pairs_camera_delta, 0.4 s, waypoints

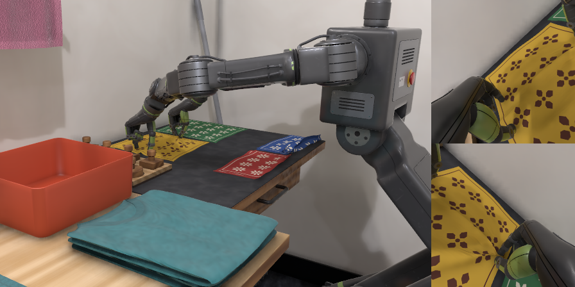R -135 -32 1673, -3 97 26, -91 -13 38, 0, tips 16 38 123, 16 54 124, 7 45 63, -10 43 56, -22 42 51. L -235 11 1496, -1 96 27, 79 17 -59, 28, tips 15 -18 124, 15 -79 125, 6 -43 74, -10 -41 66, -21 -39 59. Base. Camera 1201, 2 -96 -27

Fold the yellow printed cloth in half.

R: position x=+1 y=-5 z=-2 rotation rx=+0.1 ry=-0.1 rz=+0.2 grip=+1 thumb thumb_x=+1 thumb_y=+13 thumb_z=-5 index index_x=+2 index_y=-12 index_z=-5 middle middle_x=+0 middle_y=+0 middle_z=+1 ring ring_x=+0 ring_y=-1 ring_z=+1 little little_x=+0 little_y=+0 little_z=+0 | L: position x=+0 y=+0 z=+0 rotation rx=-0.1 ry=+0.0 rz=-0.2 grip=-1 thumb thumb_x=+0 thumb_y=+0 thumb_z=+0 index index_x=+0 index_y=+3 index_z=+0 middle middle_x=+0 middle_y=+0 middle_z=+0 ring ring_x=+0 ring_y=+0 ring_z=+0 little little_x=+0 little_y=+0 little_z=+0 | base forward=+0 left=+0 turn_left=+0.0
